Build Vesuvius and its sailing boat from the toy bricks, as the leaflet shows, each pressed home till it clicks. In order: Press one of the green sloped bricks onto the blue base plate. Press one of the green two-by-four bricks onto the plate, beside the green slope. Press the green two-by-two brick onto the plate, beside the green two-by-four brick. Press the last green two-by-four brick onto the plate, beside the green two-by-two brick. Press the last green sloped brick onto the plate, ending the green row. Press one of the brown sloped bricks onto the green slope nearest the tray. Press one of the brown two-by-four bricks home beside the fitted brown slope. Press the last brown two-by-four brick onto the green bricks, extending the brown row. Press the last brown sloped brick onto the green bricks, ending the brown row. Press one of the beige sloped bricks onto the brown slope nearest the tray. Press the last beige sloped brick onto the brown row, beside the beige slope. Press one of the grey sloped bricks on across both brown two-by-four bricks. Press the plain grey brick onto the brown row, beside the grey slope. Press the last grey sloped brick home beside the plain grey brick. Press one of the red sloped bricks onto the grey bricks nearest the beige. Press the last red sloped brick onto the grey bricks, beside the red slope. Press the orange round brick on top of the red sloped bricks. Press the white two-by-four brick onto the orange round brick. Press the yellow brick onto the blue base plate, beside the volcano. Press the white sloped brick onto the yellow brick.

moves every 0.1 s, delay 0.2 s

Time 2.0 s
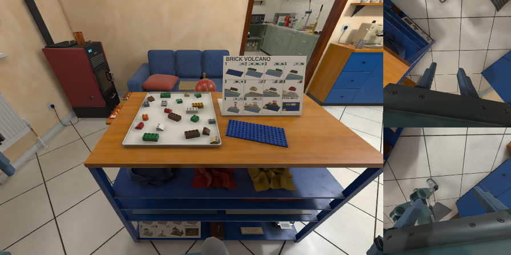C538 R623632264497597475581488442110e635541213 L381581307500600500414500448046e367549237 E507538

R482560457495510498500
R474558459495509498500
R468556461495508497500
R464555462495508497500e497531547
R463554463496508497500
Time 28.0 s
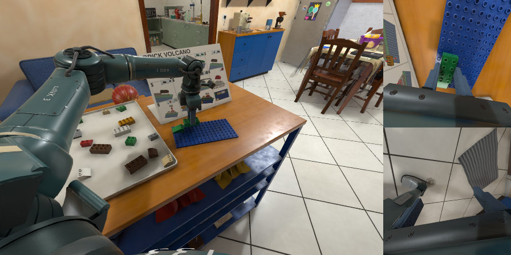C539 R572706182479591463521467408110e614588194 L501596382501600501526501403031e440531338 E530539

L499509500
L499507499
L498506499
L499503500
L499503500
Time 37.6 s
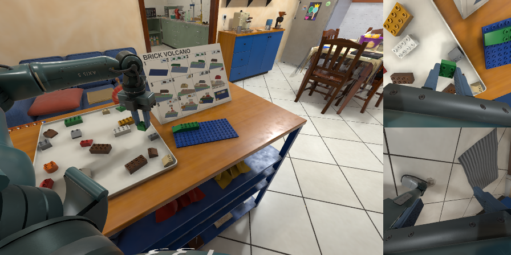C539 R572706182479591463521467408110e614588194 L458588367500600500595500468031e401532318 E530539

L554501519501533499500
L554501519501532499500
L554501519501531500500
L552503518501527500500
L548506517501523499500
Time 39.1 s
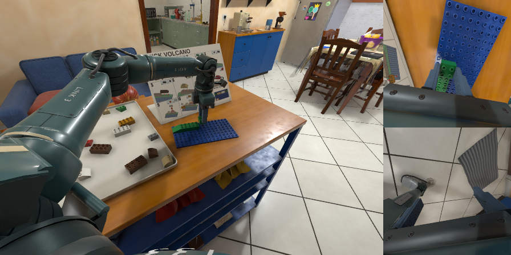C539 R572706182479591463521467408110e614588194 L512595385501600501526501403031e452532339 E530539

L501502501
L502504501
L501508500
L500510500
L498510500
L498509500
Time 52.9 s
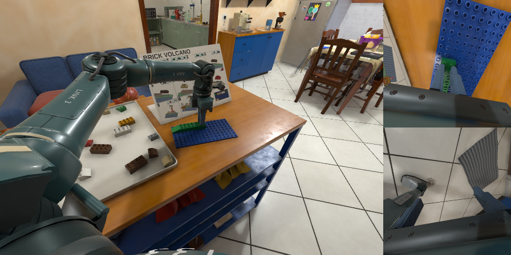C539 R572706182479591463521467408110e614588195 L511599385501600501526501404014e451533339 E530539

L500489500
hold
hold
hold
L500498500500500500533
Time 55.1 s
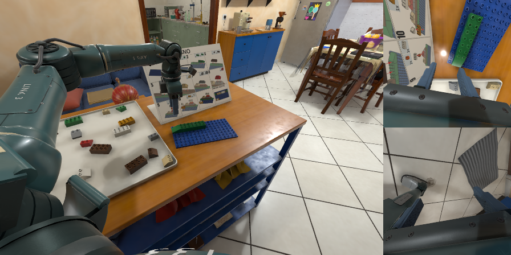C539 R572706182479591463521467408110e614588195 L476584387500600504533503406047e420528331 E530539

L435500504501495501500e467505480
L436500504501495501500
L434501504501495502500
L435500503501495502500
L434500503501495501500
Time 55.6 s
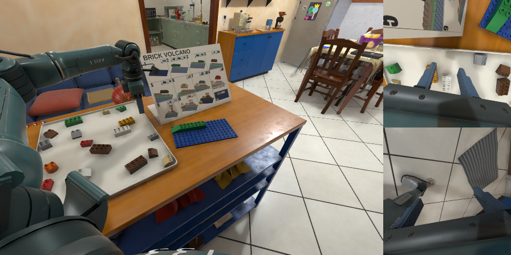C539 R572706182479591463521467408110e614588195 L442585388498600505541505409047e403532320 E530539

L434500504501495501500
L435500504501495501500
L436500504502495501500
L435500504502496501500
L435501503501496501500
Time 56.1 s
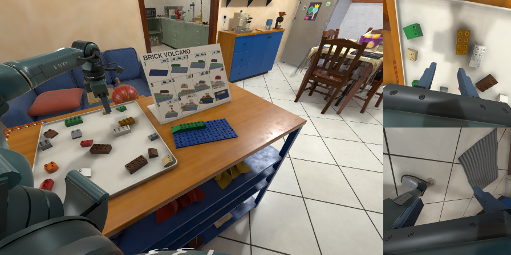C539 R572706182479591463521467408110e614588195 L407585390497600507549507413047e395536312 E530539

L440503503501497501500
L447505503501498502500
L458509503501498502500
L468513503
L481515502
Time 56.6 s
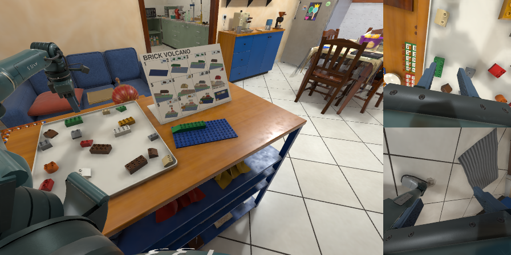C539 R572706182479591463521467408110e614588195 L376587391495600508553510416047e397536314 E530539

L491513501
L497508501
hold
hold
hold
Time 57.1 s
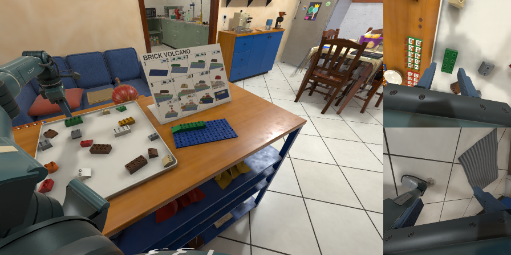C539 R572706182479591463521467408110e614588195 L369592392494599509554510417047e399538317 E530539

hold
L500508500500499500500
L501516499
L501521499
L500520499500499500500
L500517500
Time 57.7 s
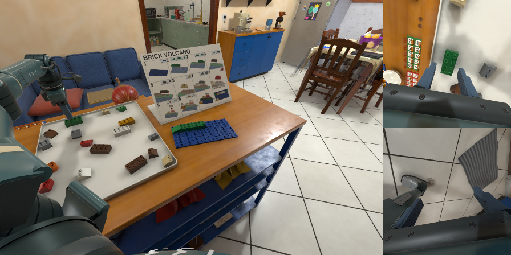C539 R572706182479591463521467408110e614588195 L369597392494599509555511417047e399539317 E530539

L500512500
hold
hold
L500500500
hold
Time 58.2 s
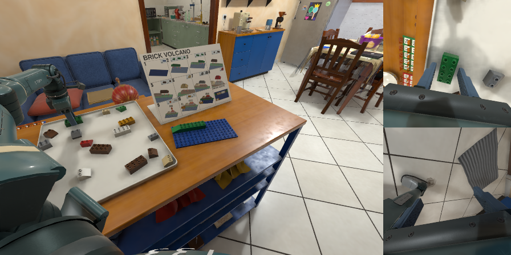C539 R572706182479591463521467408110e614588195 L369603392494599509556511417047e399541317 E530539

L500500500500500500460
L500500500500500500460
L500500500500500500460
L500500500500500500464
hold
hold
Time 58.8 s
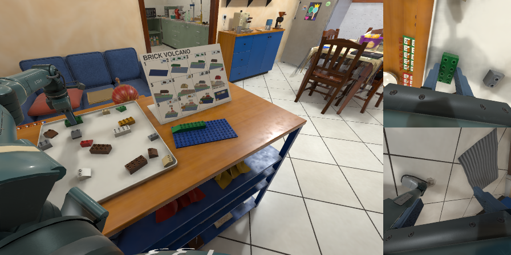C539 R572706182479591463521467408110e614588195 L369603392494599509556511418031e399541317 E530539

L500498500
L500489500
L503478500
L516469498500501500500
L533467495499502499500
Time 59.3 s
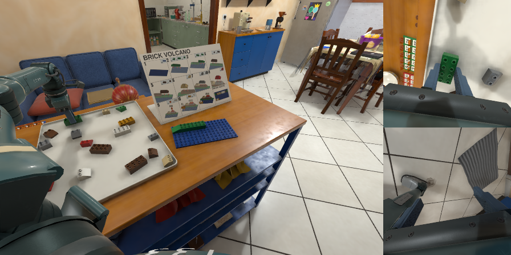C539 R572706182479591463521467408110e614588194 L370599392494599509555511417031e399539316 E530539

L549475492499502499500
L560487490499503499500
L566496489499503500500
L568499489498504499500
L568501490498504499500
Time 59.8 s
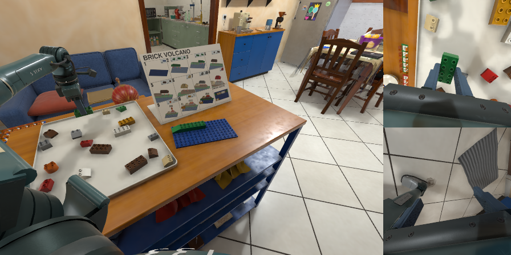C539 R572706182479591463521467408110e614588195 L395588388494599508552510415031e392539308 E530539

L569502492498505498500
L569502494498505498500
L569501496498505498500e519490519
L568501498499505499500
L568500499499505499500
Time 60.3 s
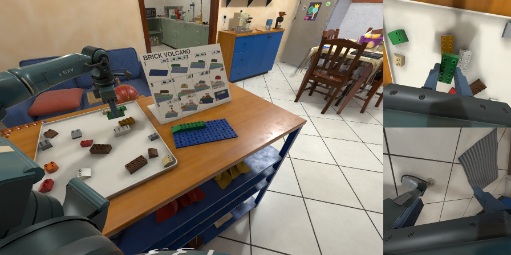C539 R572706182479591463521467408110e614588195 L427588384496600506545507411031e395538312 E530539

L567501500498505499500
L567500502499505499500
L568500503499505498500
L567501503499505498500
L567501504499504499500e550493523
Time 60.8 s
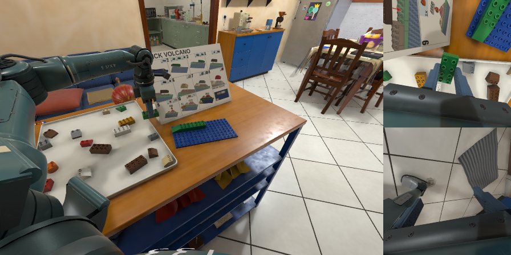C539 R572706182479591463521467408110e614588194 L466588385498600504537504407031e414532328 E530539

L567500505499504499500
L566499505500504499500
L566501504500504499500
L562503504500503499500
L556505504500503499500
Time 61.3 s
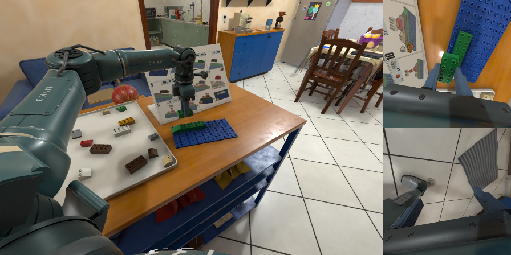C539 R572706182479591463521467408110e614588195 L501588387500600502530502404031e443531338 E530539

L545509503500502499500
L534514502
L520516502
L509513502
L502508501
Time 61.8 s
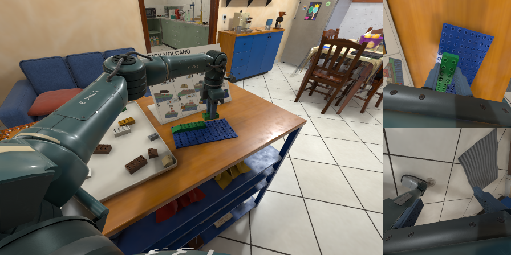C539 R572706182479591463521467408110e614588195 L522593388501600501527501404031e463534339 E530539

L500503500500501500500
hold
L500500500500500500500
hold
L500501500504500501500
L500503499507500503500
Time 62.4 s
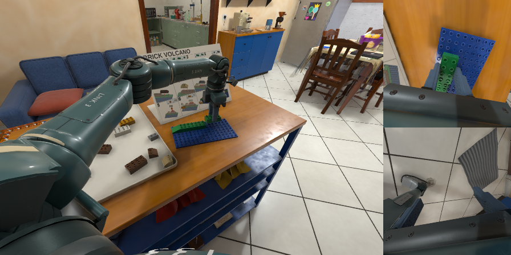C539 R572706182479591463521467408110e614588195 L523596388501600502526501404031e466536338 E530539

L500506499
L499509499502500501500
L498510500
L498509500
L499507500
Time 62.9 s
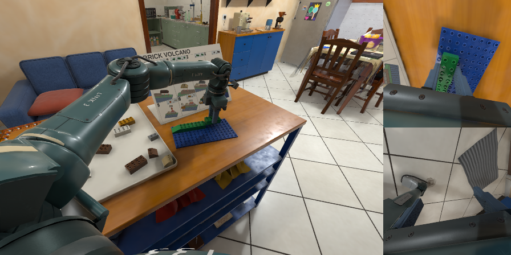C539 R572706182479591463521467408110e614588195 L523599388498600508526508404031e464536339 E530539

L499507499
hold
hold
hold
L500506500
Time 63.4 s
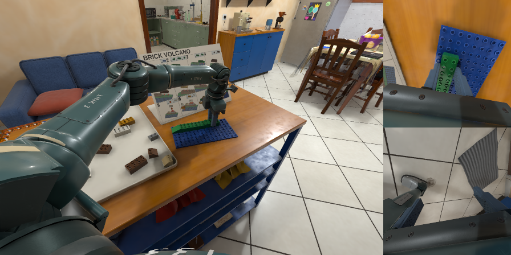C539 R572706182479591463521467408110e614588195 L522601388498600509526509404031e463537339 E530539

L500511500
L500516500
L500519501
L499518501
L499517501499500500500
L499513500
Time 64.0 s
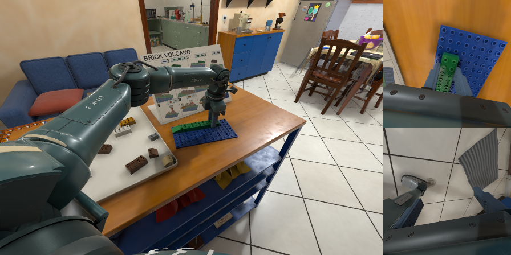C539 R572706183479591464521468408110e614588196 L523602389499600509526509404031e464539340 E530539

L499510500
L499506500
L499504500
L500503500
hold
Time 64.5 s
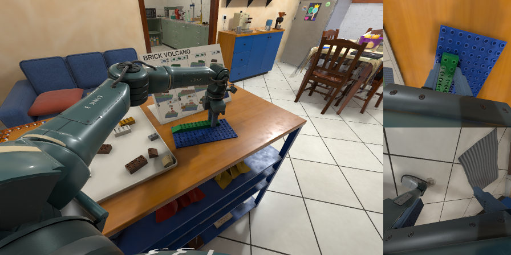C539 R572706182479591463521467408110e614588195 L522602388499600508526508404031e463538339 E530539

hold
L499503500500500501515
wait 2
L501500500
L501494500
L500483500
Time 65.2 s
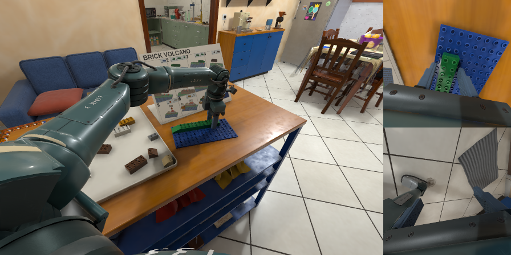C539 R572706182479591463521467408110e614588195 L522603388498600508526508404046e464538339 E530539

L493469500500496500500
L480460498501490500500e478475500
L463463495502483500500
L448475493502478501500
L439488492503473501500
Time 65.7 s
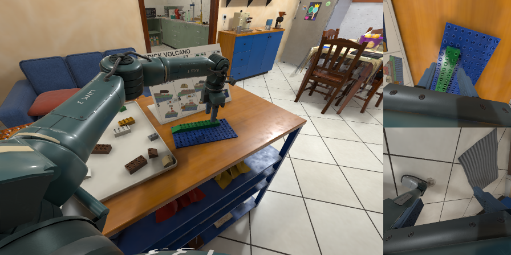C539 R571706182479591463521467408110e614588194 L517589387498600509535510407046e454529338 E530539

L437496491503470501500
L437499491504469501500
L439500492504467501500
L441501495505467501500
L441500498506466501500
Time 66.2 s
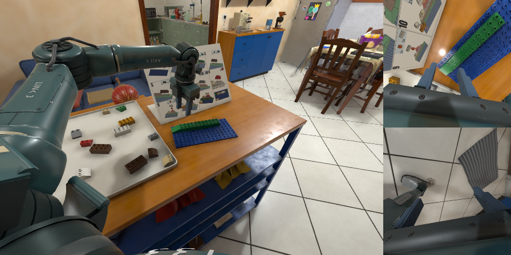C539 R572706182479591463521467408110e614588194 L489584383492599512572514432046e431527335 E530539

L442500501507466500500
L443500506507466500500e469504482
L444500511508466500500
L446500518509466499500
L448500524509467499500
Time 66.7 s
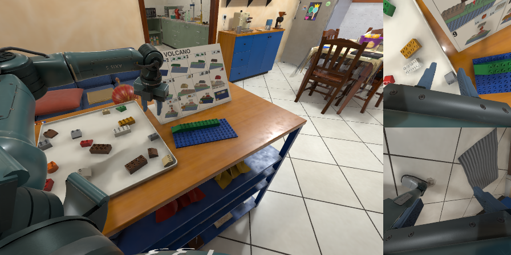C539 R572706182479591463521467408110e614588195 L455585384483597516598518494046e408530323 E530539

L450500532509468499500
L454500539510469499500
L458500545510471499500
L461501547510473499500e524496517
L464502547509477499500
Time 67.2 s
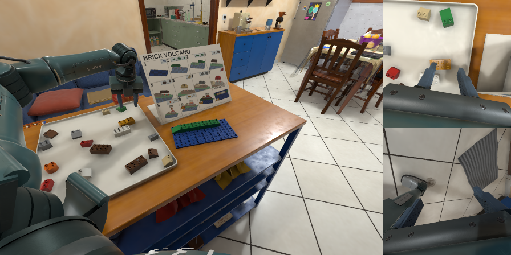C539 R572706182479591463521467408110e614588195 L429585399475595519584511553046e407532323 E530539

L469505542508482499500
L476511534506487499500
L484515524504492500500
L492515514
L497511507501500500500
